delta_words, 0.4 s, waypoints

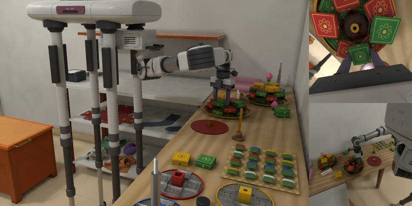R 334 404 1311, 0 100 -1, 74 -1 -67, 54. Base. Camera 479, 0 30 95, 100 -1 0

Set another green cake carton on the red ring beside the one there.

R down 1 away 1 tipaway 0 open 13 B500500500
